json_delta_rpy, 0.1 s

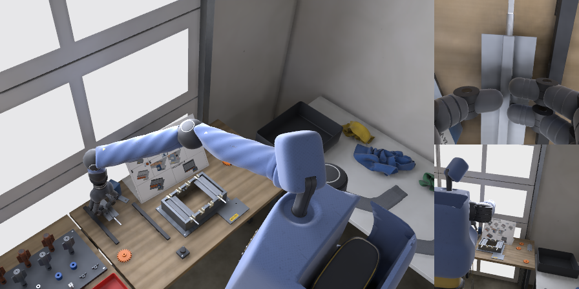R 930 65 39, 1 0 -100, 8 100 0, 4, tips 0 -15 159, 15 12 160, -15 12 160. Base. Camera -164 689 1736, 42 -55 -72, -76 -64 5

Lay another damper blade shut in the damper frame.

{"arm": {"position": {"x": -6.3, "y": -6.4, "z": 18.7}, "grip": 0.00}}
